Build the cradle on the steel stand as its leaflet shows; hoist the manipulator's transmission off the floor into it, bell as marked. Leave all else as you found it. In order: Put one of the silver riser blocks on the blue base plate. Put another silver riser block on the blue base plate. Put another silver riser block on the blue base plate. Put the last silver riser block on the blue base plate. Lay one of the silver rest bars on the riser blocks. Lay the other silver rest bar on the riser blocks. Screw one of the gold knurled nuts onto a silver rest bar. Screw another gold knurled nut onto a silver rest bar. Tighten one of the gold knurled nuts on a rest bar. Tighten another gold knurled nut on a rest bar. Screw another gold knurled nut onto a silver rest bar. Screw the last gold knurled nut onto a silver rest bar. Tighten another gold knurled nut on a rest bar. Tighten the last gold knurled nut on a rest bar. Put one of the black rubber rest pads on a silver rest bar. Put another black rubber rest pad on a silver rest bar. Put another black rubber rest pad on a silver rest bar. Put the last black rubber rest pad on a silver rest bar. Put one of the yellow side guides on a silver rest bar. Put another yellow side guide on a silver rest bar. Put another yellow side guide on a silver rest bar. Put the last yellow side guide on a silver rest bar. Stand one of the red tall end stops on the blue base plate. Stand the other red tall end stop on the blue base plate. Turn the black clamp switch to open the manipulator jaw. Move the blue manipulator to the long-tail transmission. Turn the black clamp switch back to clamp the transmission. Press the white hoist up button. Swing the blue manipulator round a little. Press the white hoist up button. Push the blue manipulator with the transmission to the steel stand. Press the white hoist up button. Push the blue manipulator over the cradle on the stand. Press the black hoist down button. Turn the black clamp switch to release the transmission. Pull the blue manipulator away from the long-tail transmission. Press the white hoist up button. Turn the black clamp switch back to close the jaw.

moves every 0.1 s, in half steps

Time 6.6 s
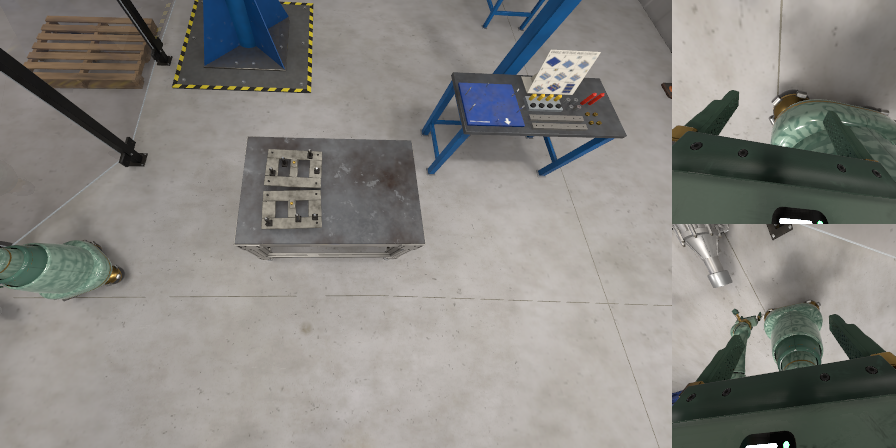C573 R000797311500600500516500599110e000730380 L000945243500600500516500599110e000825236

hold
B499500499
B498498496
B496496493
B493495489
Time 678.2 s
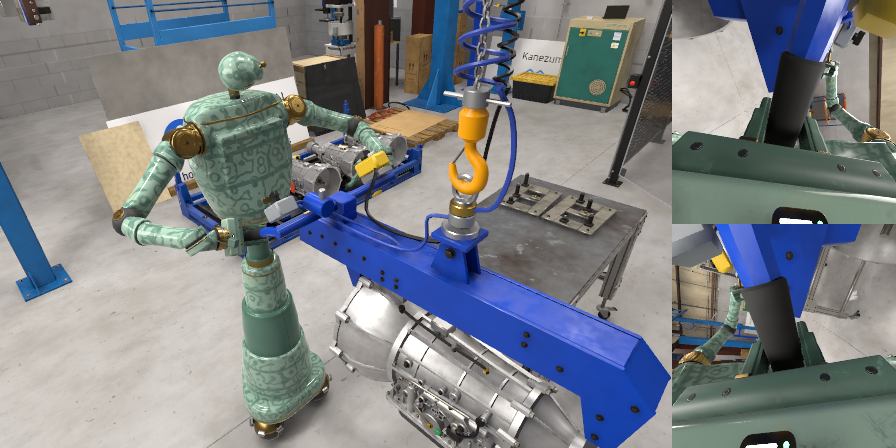C531 R438676532579528555510583445034e331664537 L509677602444528422444418510034e514654713

hold
hold
B502499500
B504499500
B505500500
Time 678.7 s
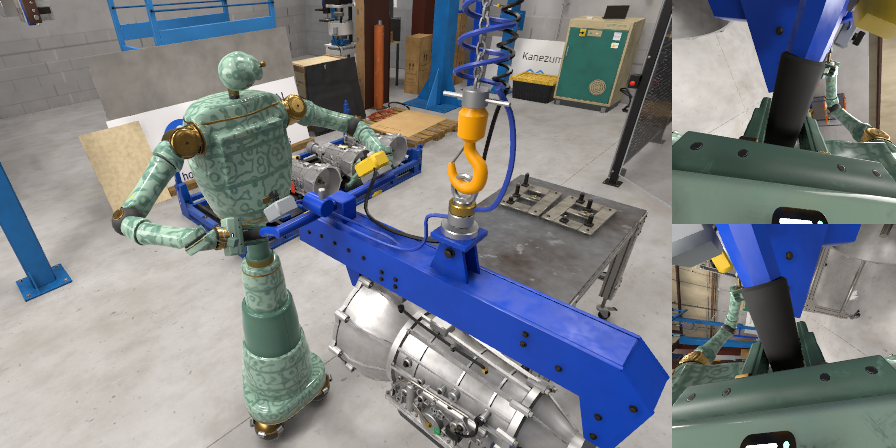C531 R438676532579528555509583445034e332664536 L508677603444528422445417510034e514654713

B506500500
B508500500
B509500500
B510500500
B510500500
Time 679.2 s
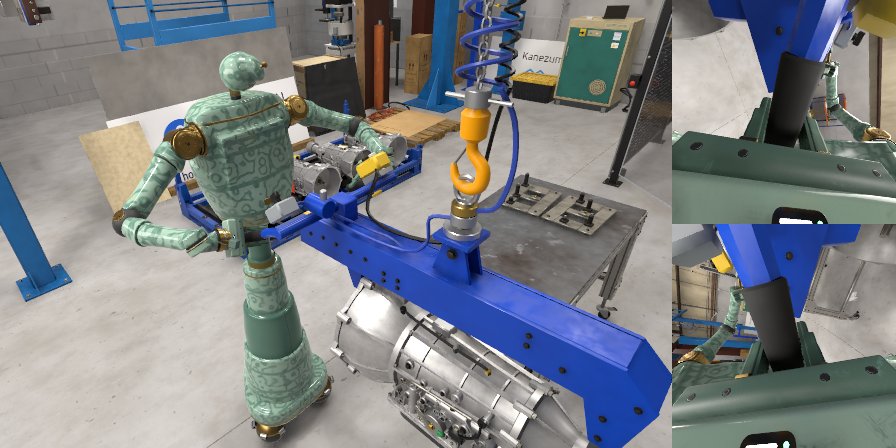C531 R440677530579527554510582444034e334665534 L510678601444528422444418511034e517654710

B511500500
B511500500
B510500500
B509500500
B508500500
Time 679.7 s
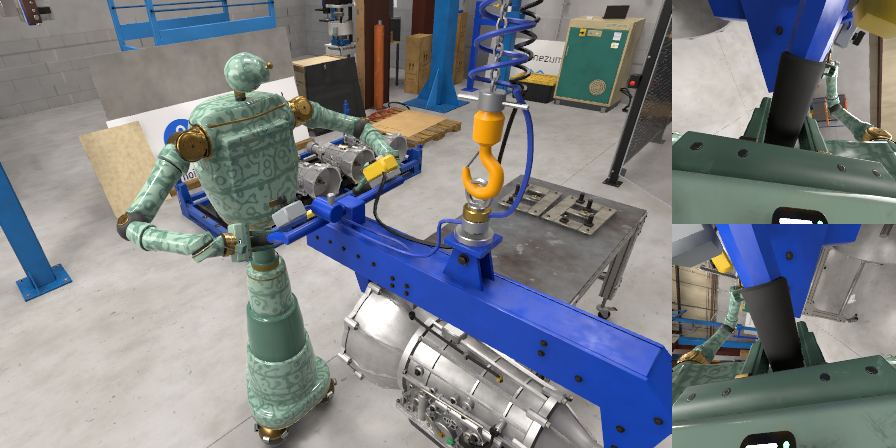C531 R445677525579527555510582444034e338665530 L515678595444528422444418511034e521654706

B507500500
B506500500
B505500500
B504500500
B502500500
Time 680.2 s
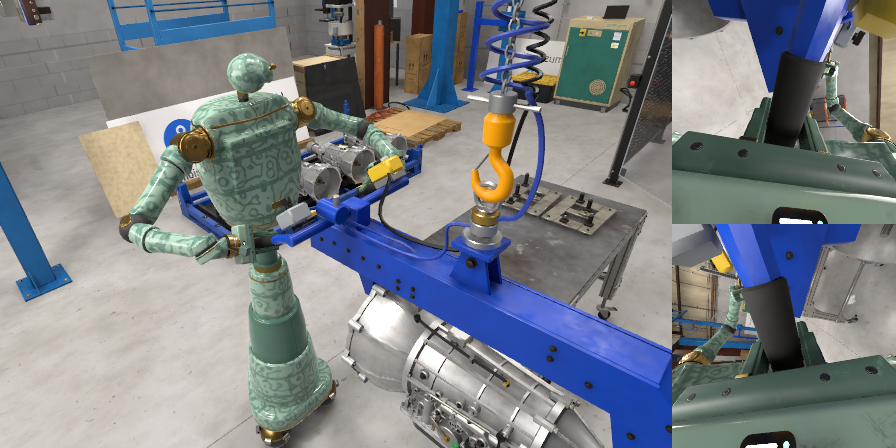C531 R448676522579528555509583445034e341664527 L518677592444528422444418510034e524654703

hold
B501500500
B502500500
B504500500
B505500500
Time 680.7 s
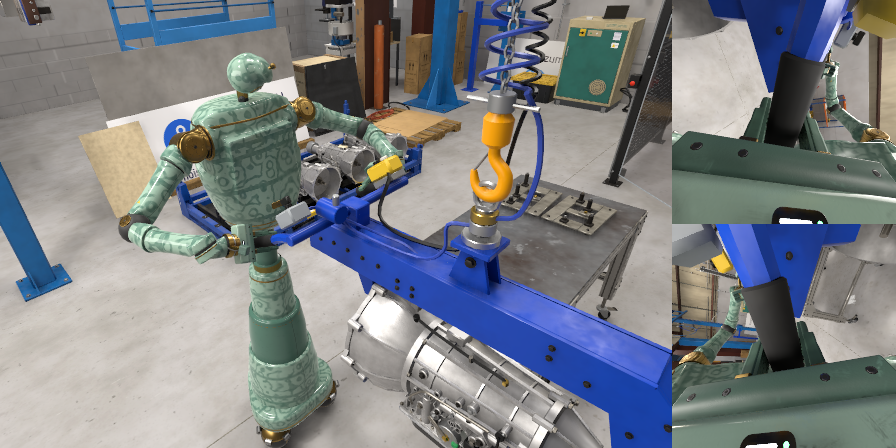C531 R448676522579528555509583445034e342664526 L518677593444528422445417510034e525654702

B506500500
B508500500
B509500500
B510499500
B511499500
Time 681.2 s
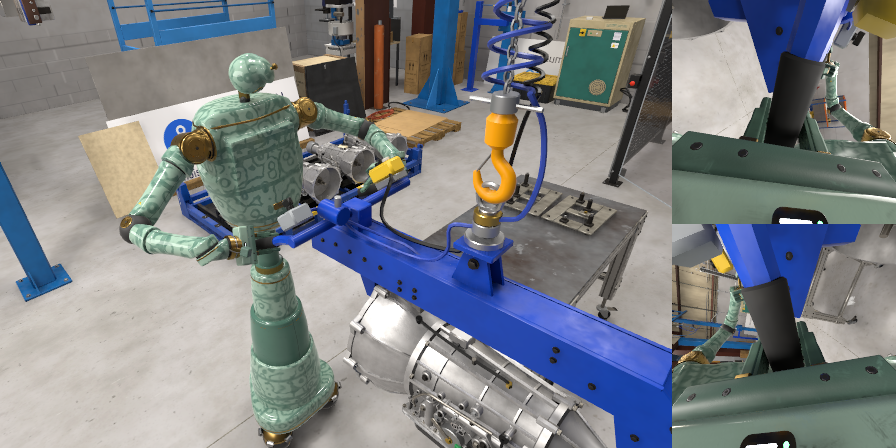C531 R450677520579527554510582444034e344665524 L520678591444528422444418511034e527654700

B510500500
B510500500
B510500500
B509500499
B508500499
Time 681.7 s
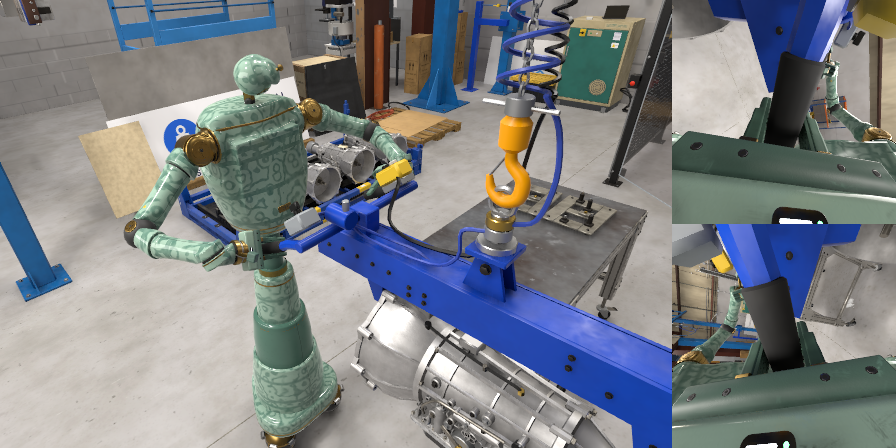C531 R455677514579527555510582444034e348665519 L525678585444528422444418511034e531654695

B508500500
B507500500
B505500500
B503500500
B502500500
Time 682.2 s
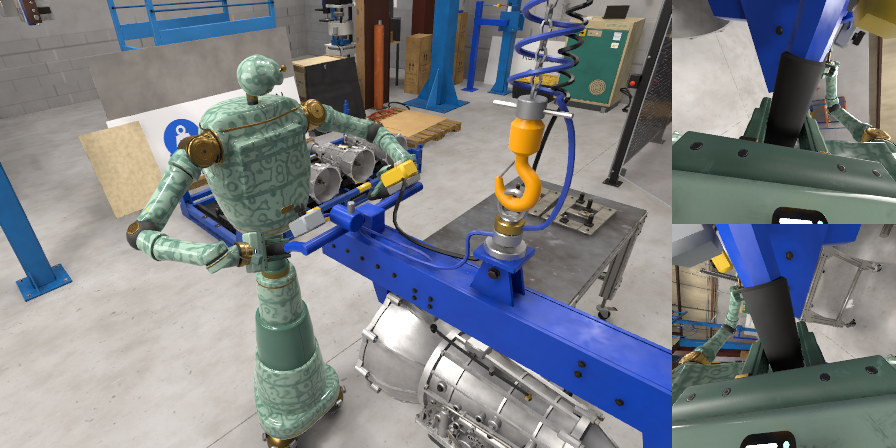C531 R458676511579528555510583445034e351664517 L528677582444528422444417511034e534654692

hold
hold
B501500500
B502500500
B502500500
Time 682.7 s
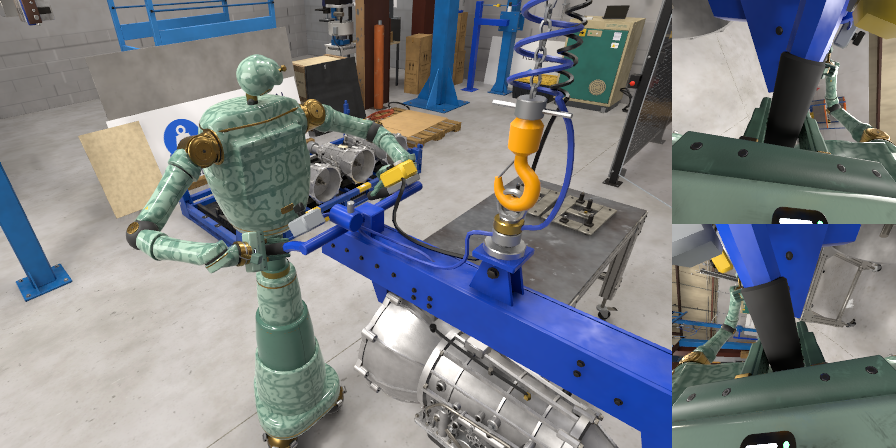C531 R458676512579528555509583445034e351664516 L528677582444528422445417510034e534654692

B503500500
B504500500
B505500500
B505500500
B506500500
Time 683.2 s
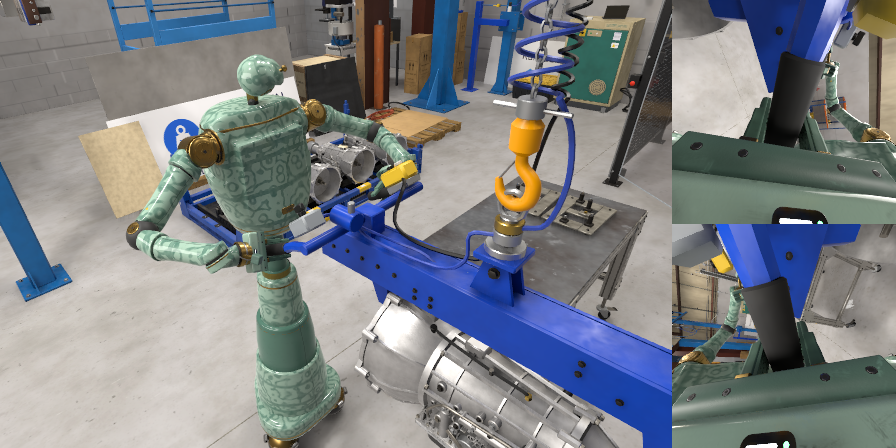C531 R458676511579528554509583444034e352664515 L529677582444528422444418511034e535654691

B507500500
B507500500
B507500500
B508500500
B509500500
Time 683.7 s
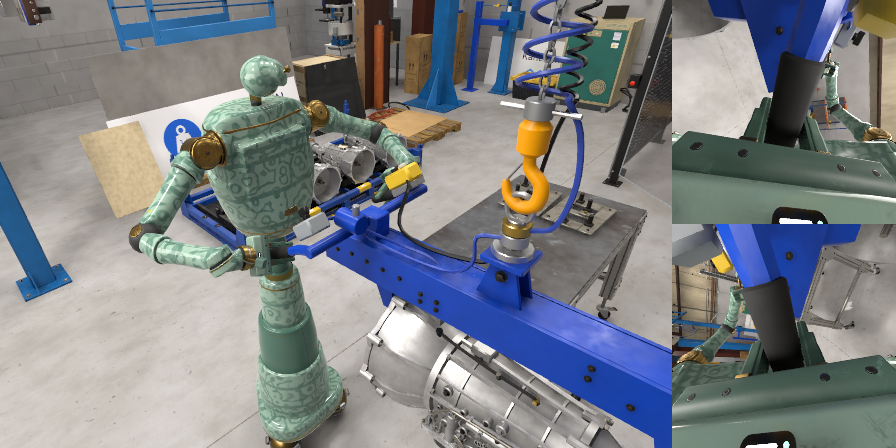C531 R462677508579527554510582444034e355665512 L532678578444528422444418511034e538654688

B509500500
B509499500
B510499500
B511500500
B511500500
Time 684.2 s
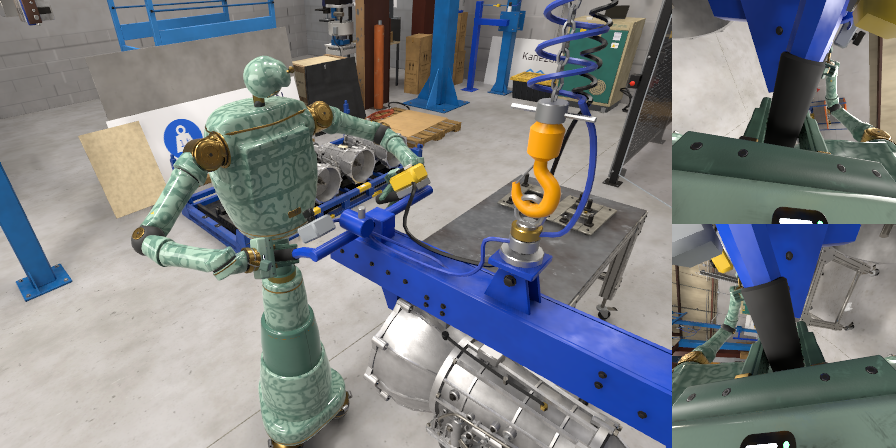C531 R465677504579528554510583444034e359664508 L535677575444528422444418511034e542654684

B512500500
B513500500
B513500500
B513500500
B513500500
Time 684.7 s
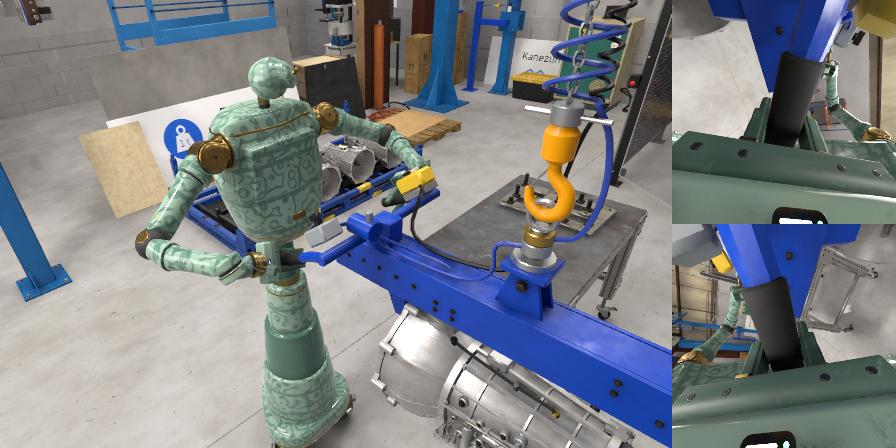C531 R470677499579527554510582444034e364665503 L540678569444528422444418511034e547654679

B514500500
B515500500
B515500500
B515500500
B516499500
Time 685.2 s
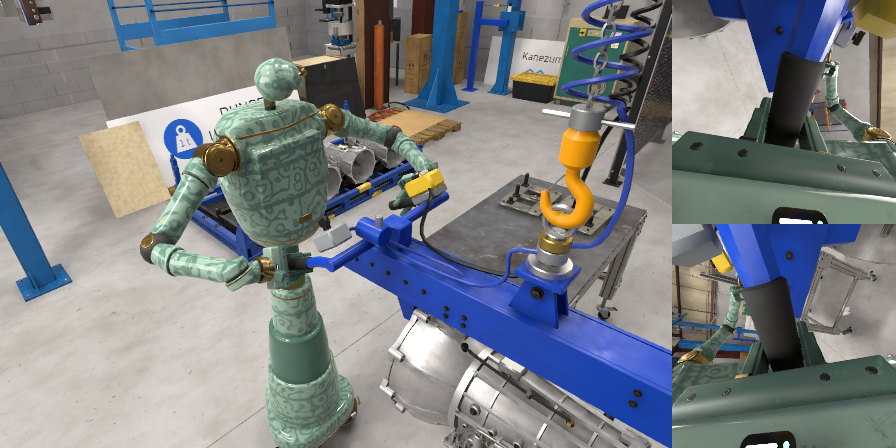C531 R476677493579527554510582444034e370665497 L546678563444528422444418511034e553654673

B515499500
B516500500
B517500500
B516500500
B516500500
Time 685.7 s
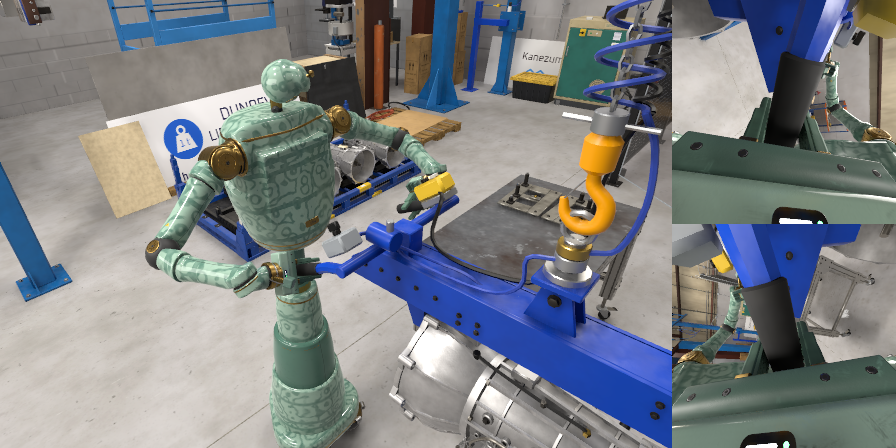C531 R482677486579527554510582444034e376665491 L552678557444528422444418511034e559654667

B517500500
B517500500
B517500500
B518500500
B518499500
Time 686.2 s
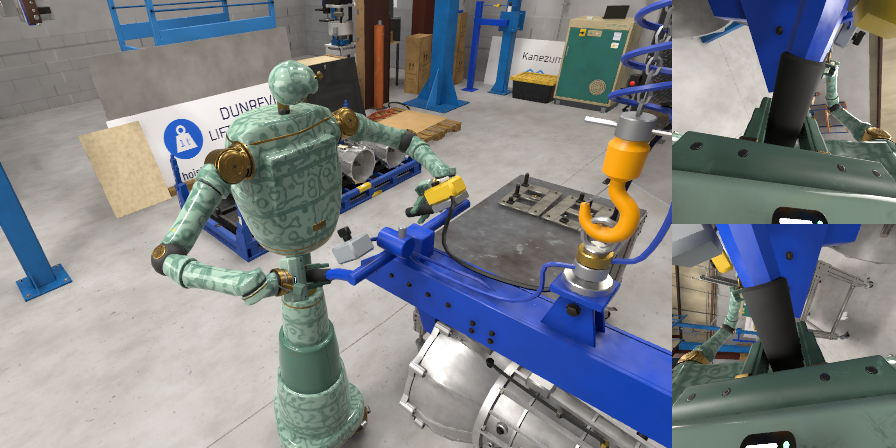C531 R489677480579527554510582444034e383665484 L559678550444528422444418511034e566654660

B517499500
B517500499
B517500499
B517500500
B517500500
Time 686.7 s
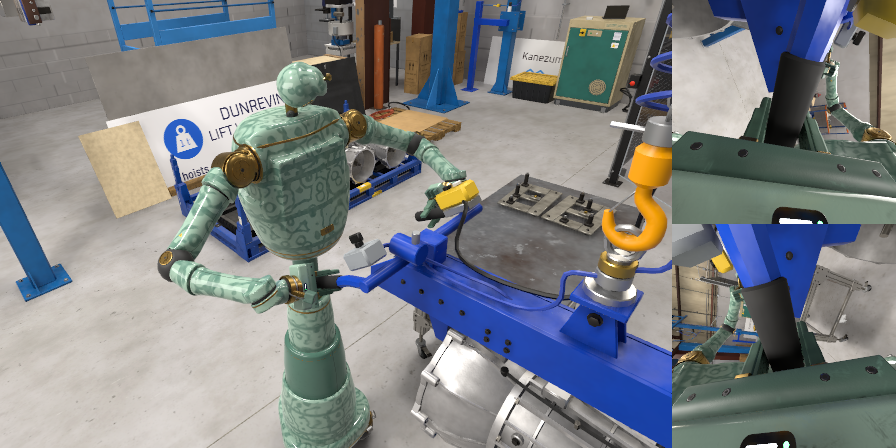C531 R496677472579528554510582444034e389665477 L566678543444528422444418511034e572654653

B517500500
B517500500
B517500500
B517499500
B517499500
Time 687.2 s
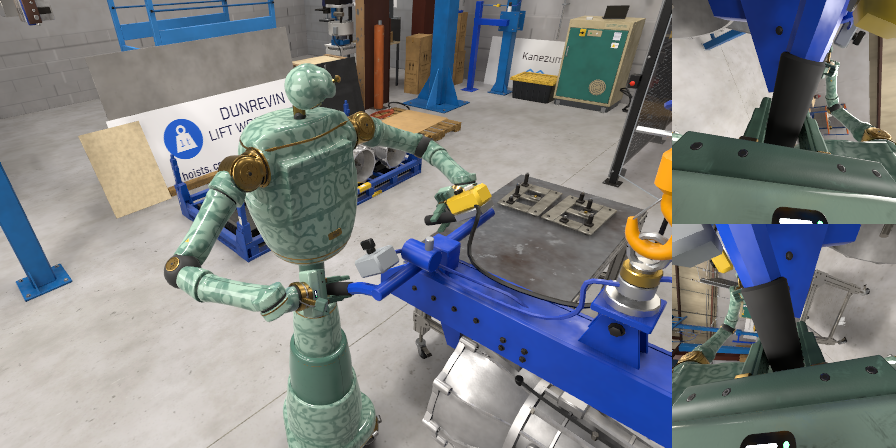C531 R502677466579528554510582444034e396665470 L572678536444528422444418511034e579654646

B517500500
B516500500
B516500500
B516500500
B515500500
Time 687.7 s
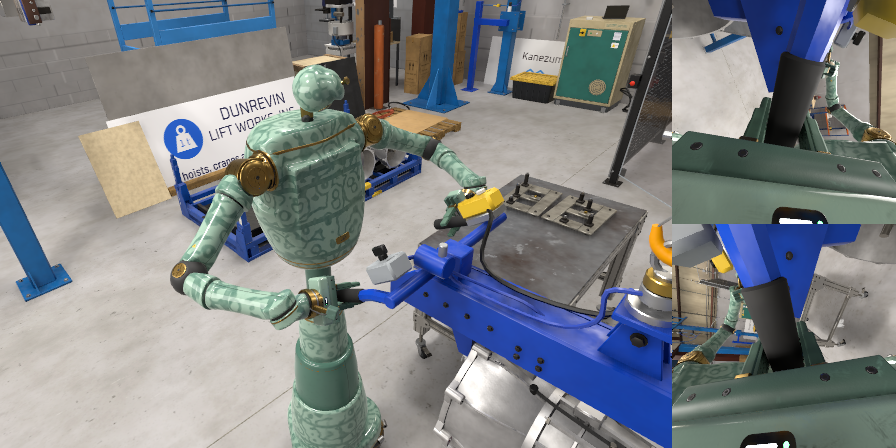C531 R509677459579528554510582444034e402665464 L579678529444528422444418511034e585654639

B515500500
B515500500
B514500500
B514500500
B514500500
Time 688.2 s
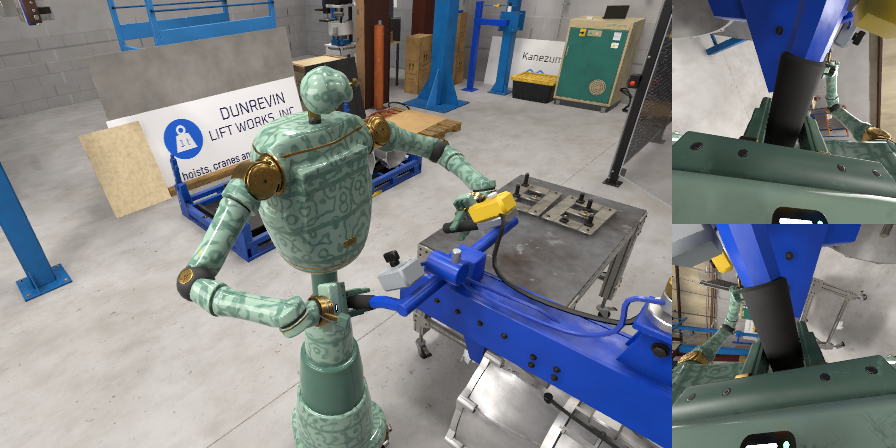C531 R515677453579528554510582444034e408665458 L585678523444528422444418511034e591654633

B513499500
B512499500
B512500500
B512500500
B511500500
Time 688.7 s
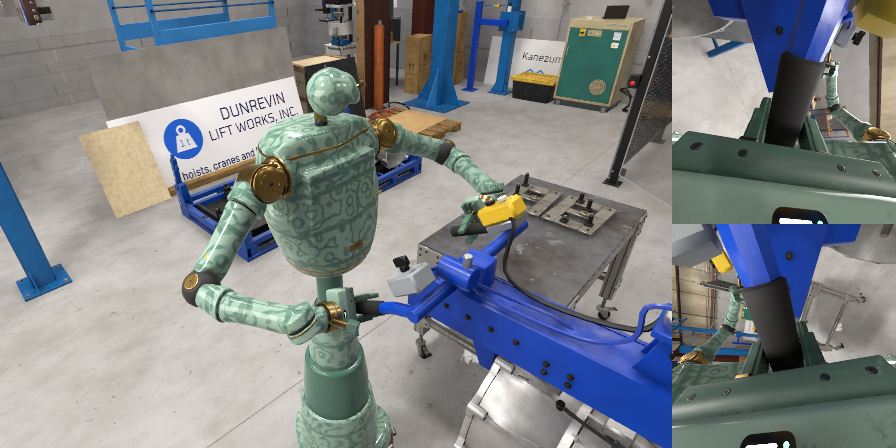C531 R519677448579528554510582444034e413665453 L589678518444528422444418511034e596654628

B510500500
B510500500
B510500500
B509500500
B508500500
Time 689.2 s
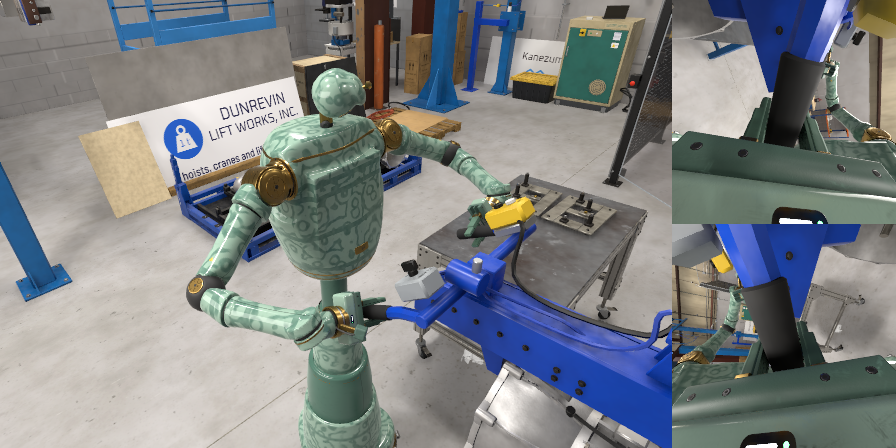C531 R523677444579528554510582444034e417665449 L593678514444528422444418511034e600654624

B508500500
B507500500
B506500500
B506500499
B506500499
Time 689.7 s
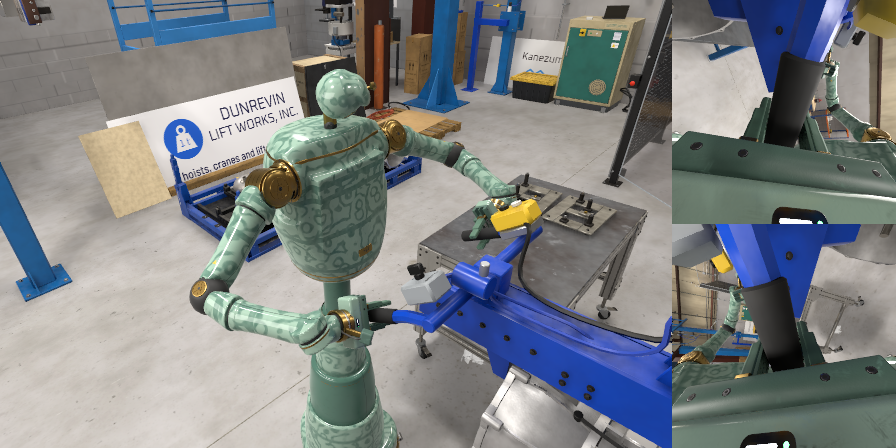C531 R526677441579528554510583444034e419665446 L596678512444528422444418511034e602654622

B505500500
B503500500
B503500500
B503500500
hold
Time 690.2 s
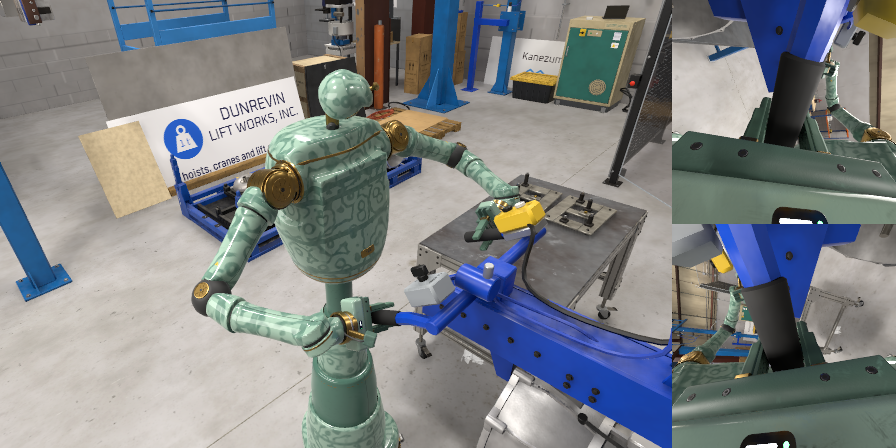C531 R527677440579528554509583444034e421665445 L598678510444528422444418511034e604654620

B501500500
hold
hold
R502500498500500500500 L502500498500500500500
L500500498
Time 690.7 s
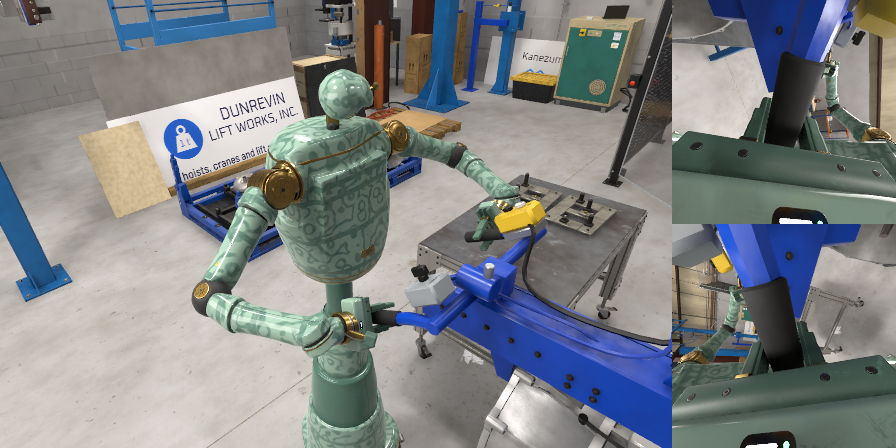C531 R527677440579528554509583444034e421664445 L598678510444528422444418511034e604654620

R500498500 L498498500
R498498500 L496498502
R494496503 L495496505
R493496505502498502500 L491496507500500502500
R491496507 L489494509
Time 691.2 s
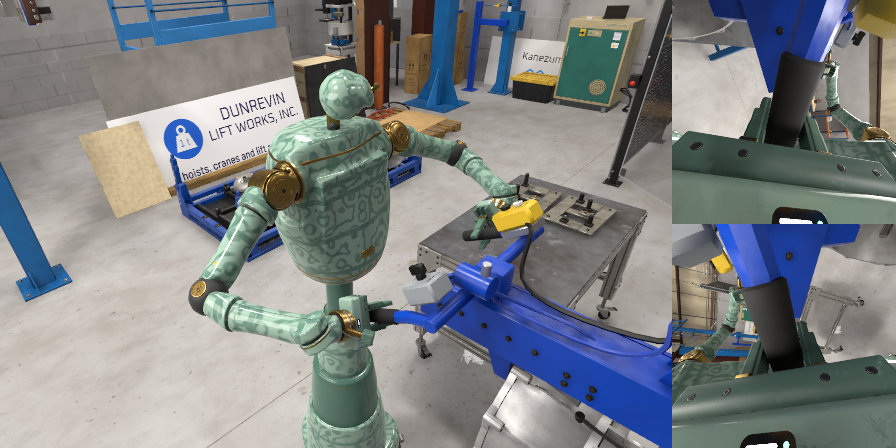C531 R526676441579528554509583444034e418663445 L596677511444528422445417510034e604653622

R489494509 L487494510
R491496509 L489494509
R493496507 L493496507
L497496504
R500498500500498500540 L500498500500500500540
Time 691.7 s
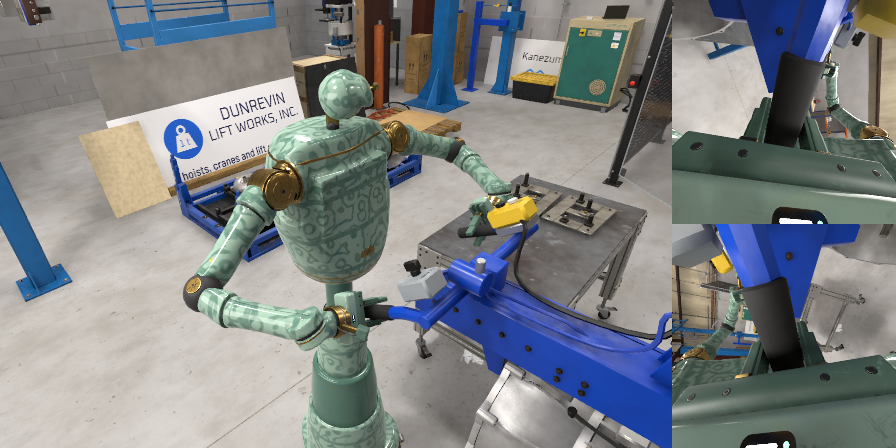C531 R523675443579528555509583445034e416662446 L593676514444528422445417510034e603651625

R503500496500498500540 L502500498500502500540
R505502495500498500529 L503502496500502500533
hold
R494496501500500500500 L499496506
R472488487496502502500 L513488527503498496500
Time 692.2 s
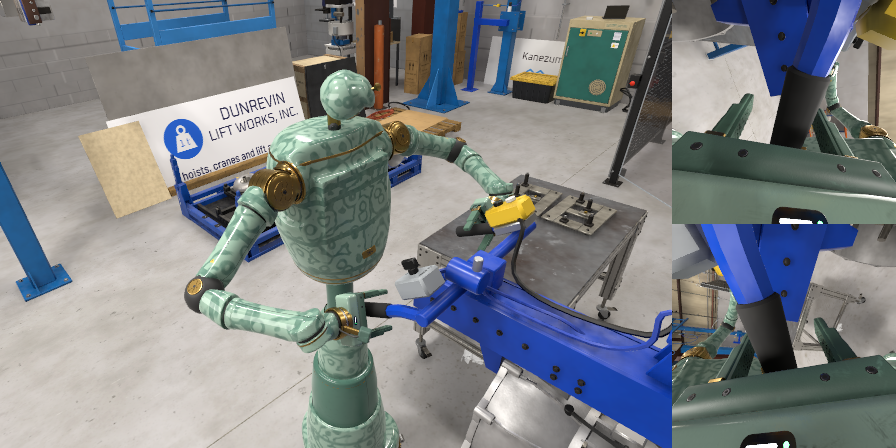C531 R524675442579528555509583445075e416662445 L594676513444528422445417510076e603650625

R454482471495502505500 L530482545505494493500
R447480464495500505500 L536478552
R451476458497502504470e476476503 L536472550504498498460e488462532
R467464440491506507500 L527450541513496492460e492442531
R484454419481510512500 L518426530525492487460
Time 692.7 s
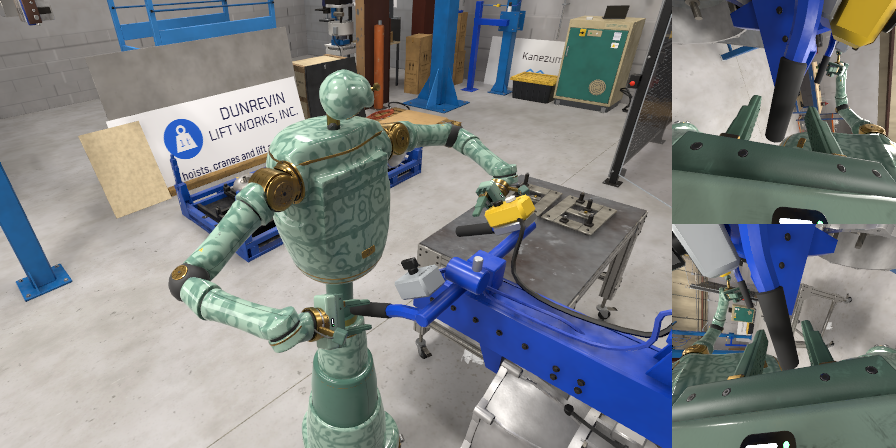C531 R512668430579535550503580440045e409652445 L603667526449537422440420501042e601636634

R495456412476512515500 L512414513528490485460
R501462411474514517500 L508414501528490485467
R507476427474516517500 L509416487528490485500
R511488444472518517500 L509422477530490484500
R515496456472518517500 L509436473530490484500
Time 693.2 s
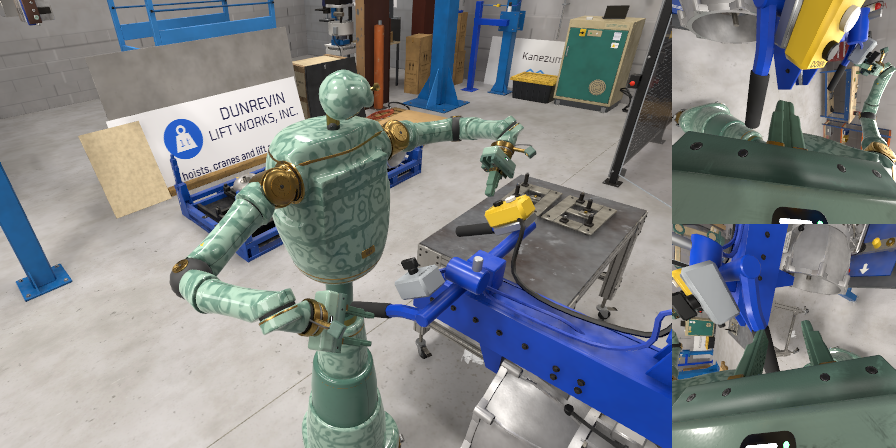C531 R512660409577557528482562423045e415645438 L605644526465564432430434474000e606634628

R514500462472516517500 L507450471528488485500
R514506468472516517500 L502458469528488485500
R515510470474516517500 L500458470530490482500
R519512474474516517500 L500460468530490482500
R519512478474514515500 L502460464528488483500
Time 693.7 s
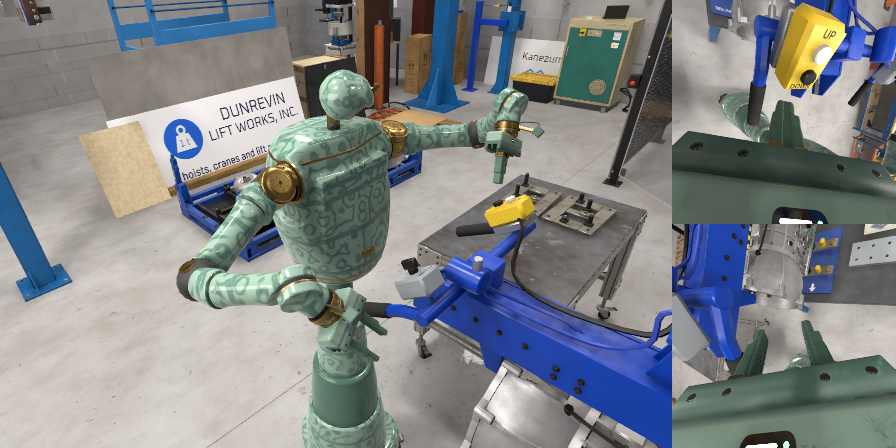C531 R517662400568574500461536415045e420644435 L606632517483586451425457450000e616628603

R513508488483508510500 L503460459528488483500
L501460458528488483500
L498460454528488483500
L498460450528490483500
L497462444528490483500
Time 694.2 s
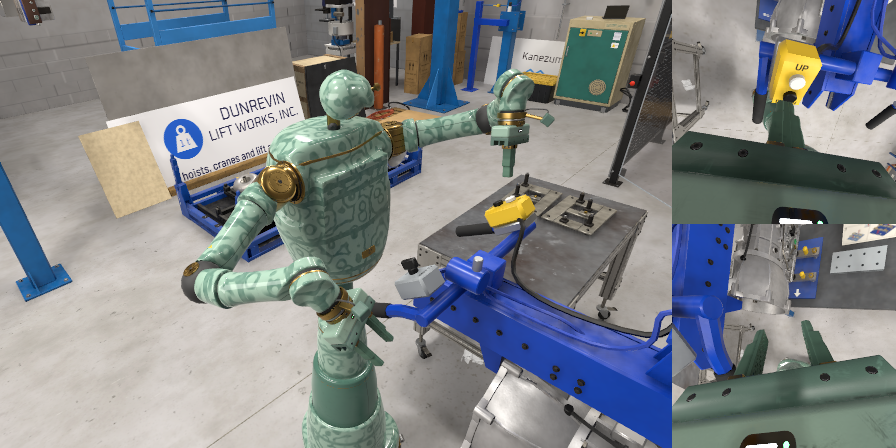C531 R518663398564576492457528414045e422644434 L607621504502597476426485434000e615606578

L498466446526490483500e456410423
L500478468517494490500e466438456
hold
L500500504498500500500
hold
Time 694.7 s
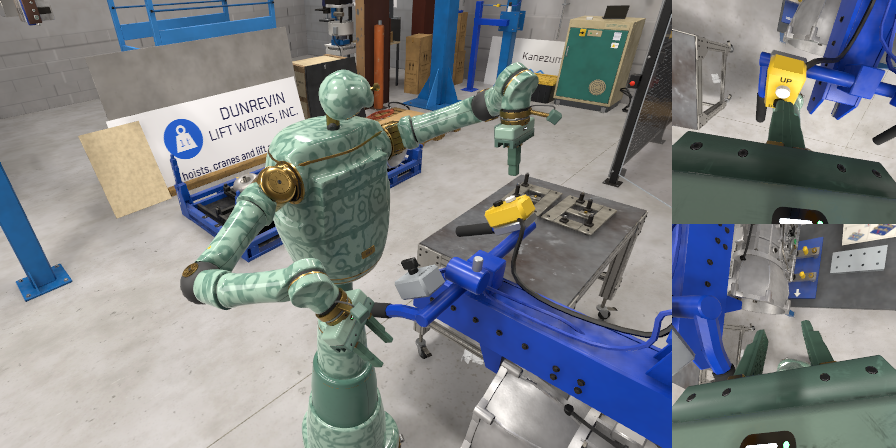C531 R518663398564576492457528414045e422644434 L607616497511599490429500429000e609593568

hold
L498500498
R498500496 L496500497
R498500496 L496500497
hold
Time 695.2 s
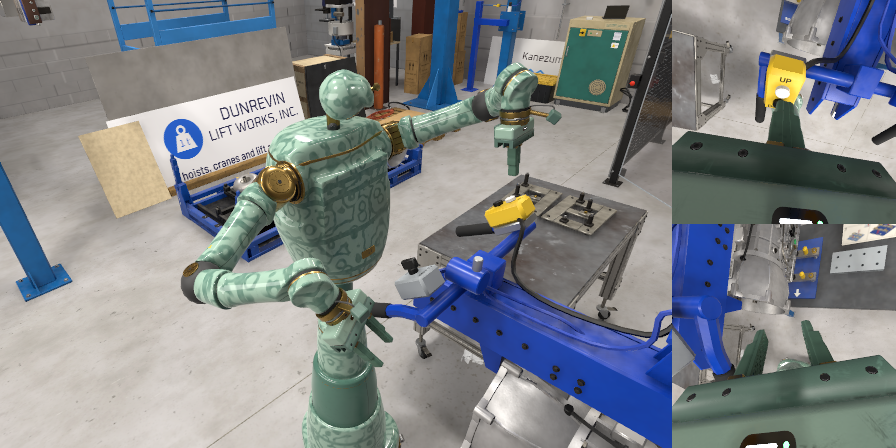C531 R518663398564576492457528414045e422644434 L607616496511599489429500429000e609593567

hold
hold
hold
L489524509502500502513
L480550520504500503500
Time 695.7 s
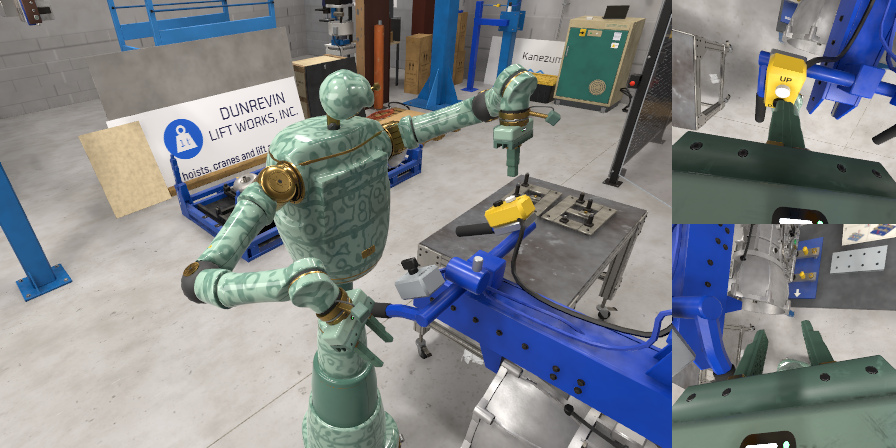C531 R518663398564576492457528414045e422644434 L606619497510599490429500429000e609594568

L481558522507500505500
L484556518507500507500
L489552511505500507500
L495542505505500505500
L498526502504500503500
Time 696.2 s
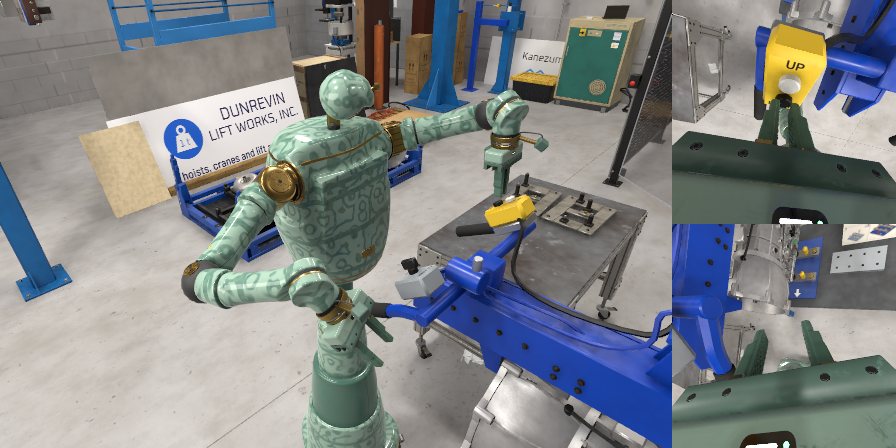C531 R518663398564576492457528414045e422644434 L603633501505600495429500429013e613602571

L498516500
L498512500502500502500e503516496
L498512502
L500516502502500504500
L500524502
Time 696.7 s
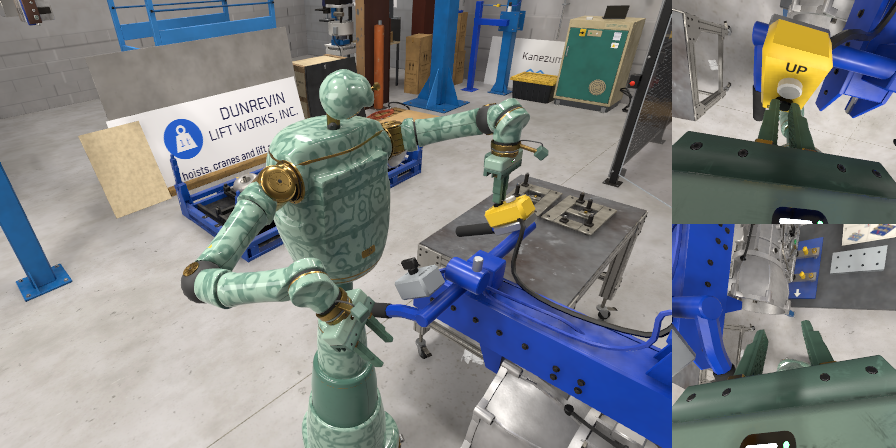C531 R518663398564576492457528414045e422644434 L603637501503600497429500429013e614605570

L498530502504500503500
L498530502505500505500
L498532500
L496536502502500504500
L496536502
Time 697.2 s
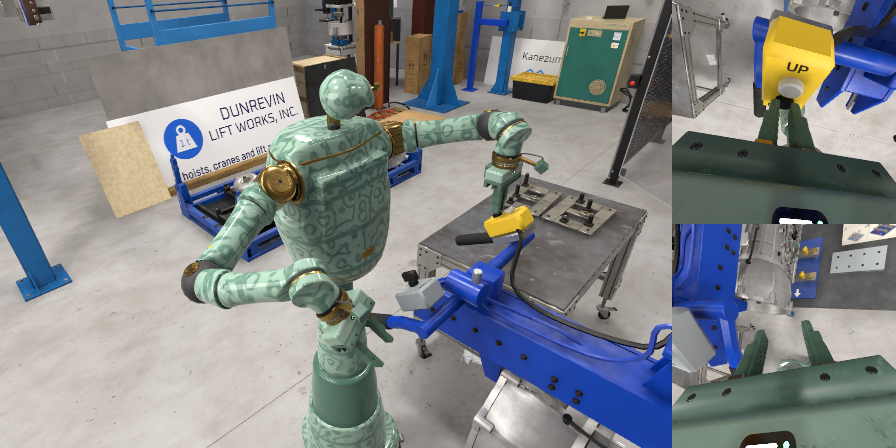C531 R518663398564576492457528414045e422644434 L603645501500600500429500429013e614610570

L498536502
L497538504
L497536504502500500500
L498536504
L500534502
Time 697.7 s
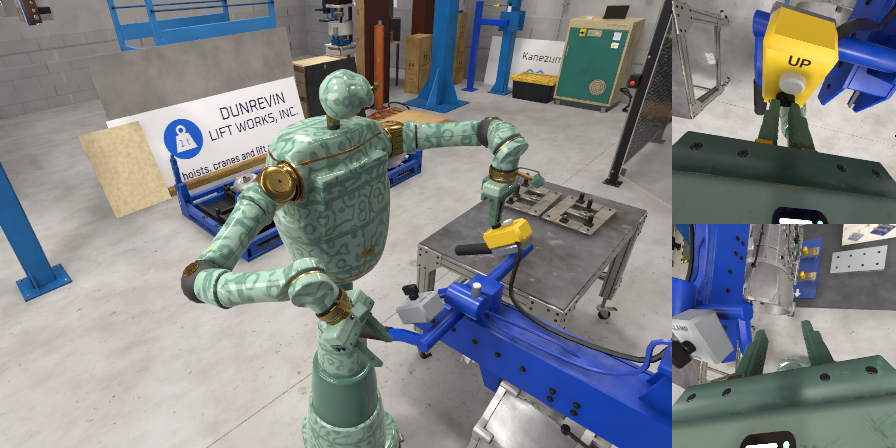C531 R518663398564576492457528414045e422644434 L602655501500600501429500429013e615616570

L500534500e502528498
L500534500e502532500
L500534500
L500534500
L500534500
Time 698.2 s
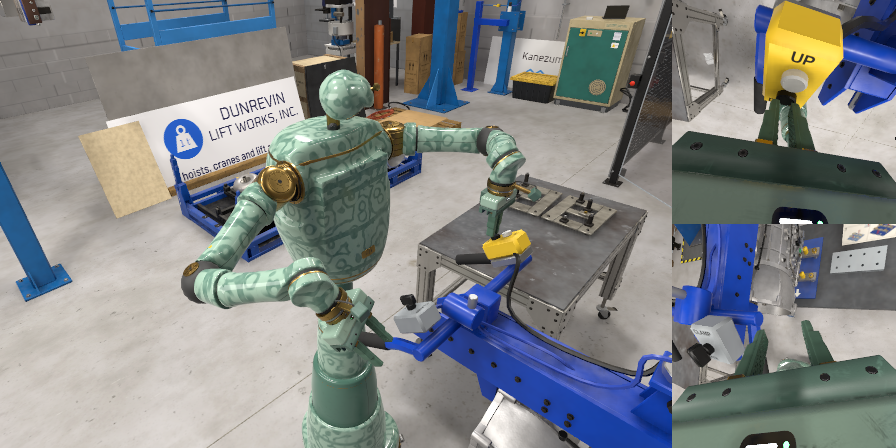C531 R518663398564576492457528414045e422644434 L602664501500600501429500429013e616623571

L500530500
L498518500
R499496506
R492476533499504506500 L500500500
R487456562500508514500 L500496500
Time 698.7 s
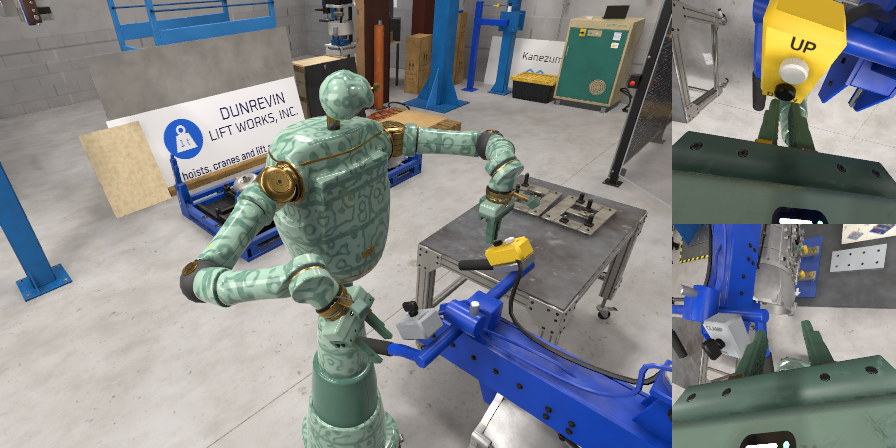C531 R518661401563577491455527415045e421643434 L602669501500600501429501429013e616626571

R491450580500510518500 L500480502
R500456587500510518500 L500460502
R512470583499512522500 L502444502
R523482576499514526500 L505440505498500500540
R534490568499516526500 L524462533487504506540
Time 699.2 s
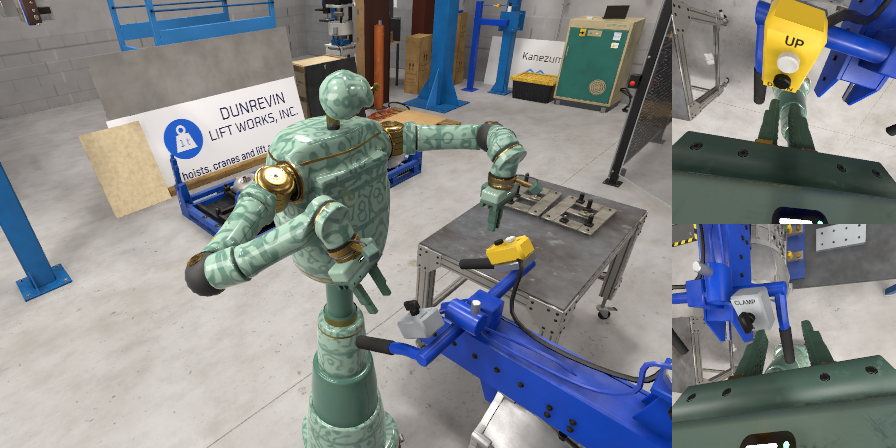C531 R519651423545588484441516421045e430636429 L602657502500600500429500429022e616618571

R542498565499516528500 L544488563475506511540e518540603
R550506566500516530500 L546510577470508516523
R552510564497514529500 L539522574468508516500
R531506537498508516500 L525534559469508514500
R507502509 L512544547469508514500
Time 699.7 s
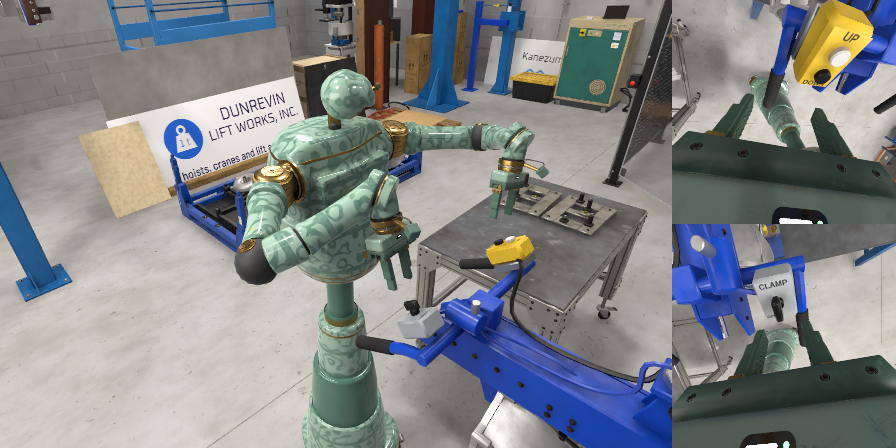C531 R531653439520596479429499429045e456625425 L613661520486595473426472439075e616631602

L498544531469508514500
L490542521467508514500
L490542517467508514500
L492544515467506514500
L489546511467506514500
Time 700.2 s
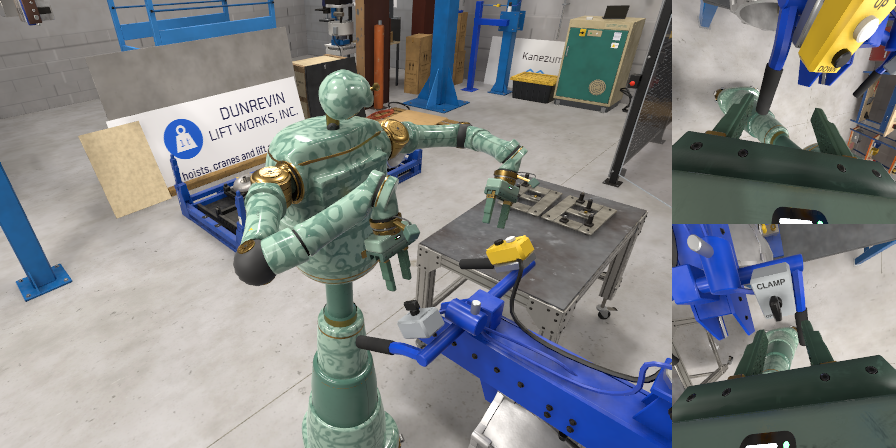C531 R530653438520596479429500429045e456625425 L611673526471580447428446457075e608636624

L483550508467508514500
L478552505467508514500
L474558503467508514500
L474562501467508514500
L472566501467508514500
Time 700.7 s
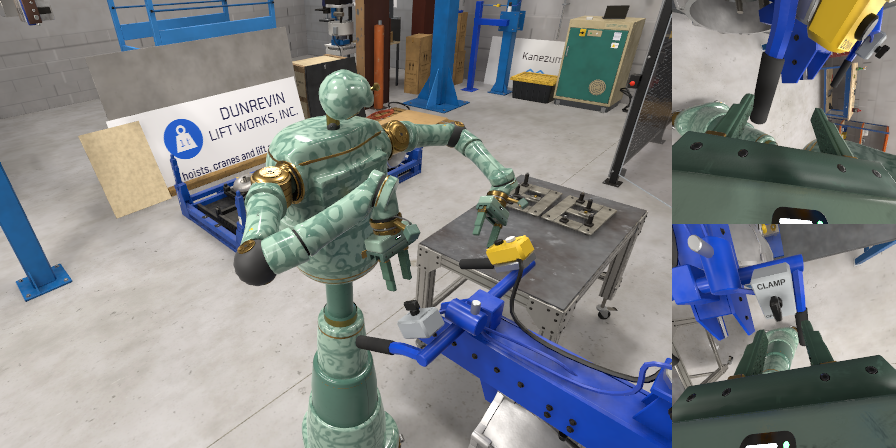C531 R530653438520596479429500429045e456625425 L605689527457555429434427482075e603639631

L468570500467506512500
R500500500 L468566498471506512500
L480538498483504506500e483552494
L492512499e490522499
L496502500e498502500
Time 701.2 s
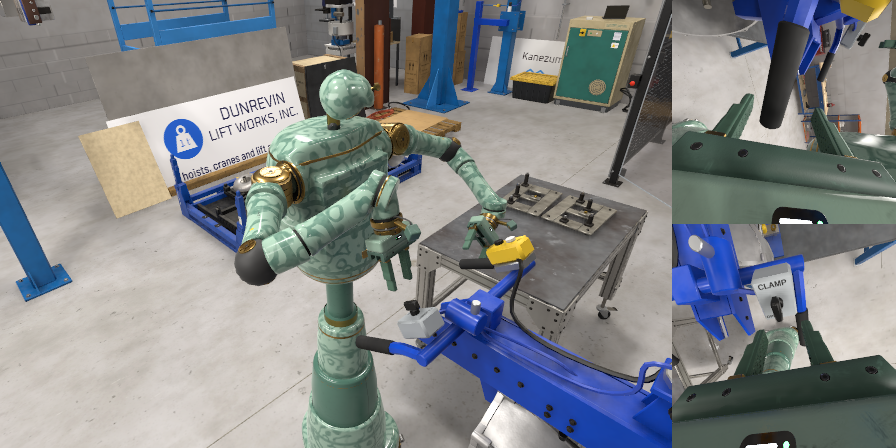C531 R531653438520596479429500429045e456625425 L600702527450536421441420501075e599652630

hold
hold
hold
R500500502 L500498502
L502498502
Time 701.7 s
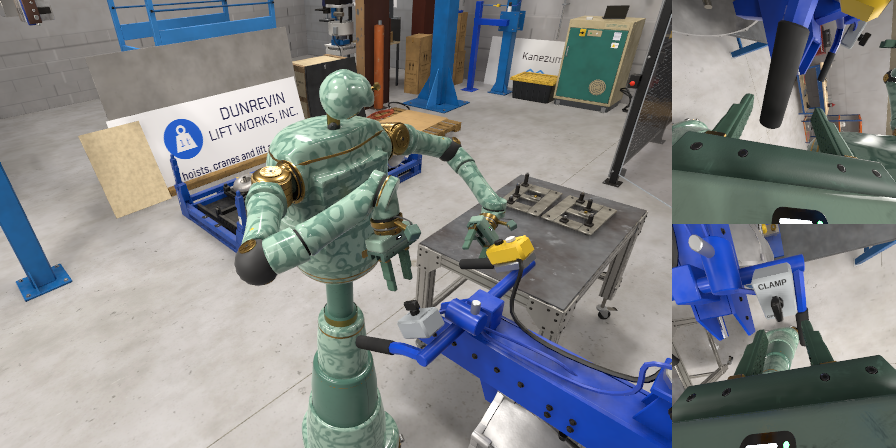C531 R531653438520596479429500429045e456625425 L600702527450536421440420501075e599652630

R500498502
hold
hold
hold
R513522492500502500500 L497506474496504502500e497538478
R526546485498504500500 L498512448493508505500e492572453
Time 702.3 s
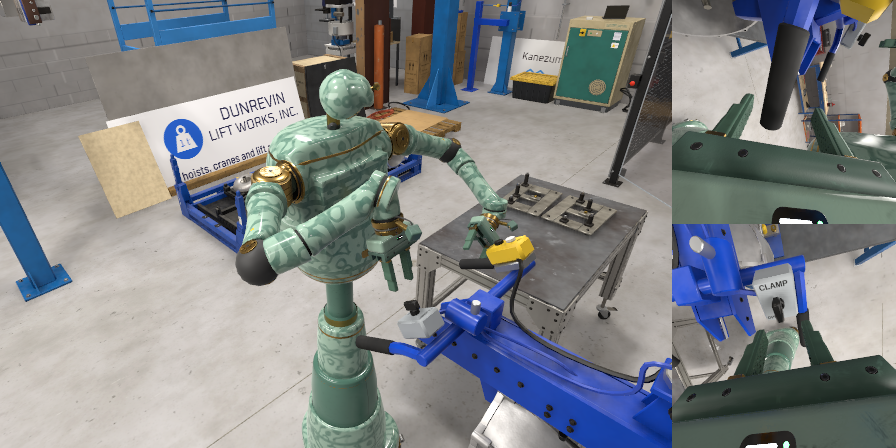C531 R532655438520596479429500430045e458627425 L600702525449535422441419503075e599655628

R530554480498506498500 L499514440493508505500e491572445
R528550481 L498514446494506503500e490558449
R519544488 L487514457498504500500e487546461
R507532493 L481508472
R500518500 L486504488
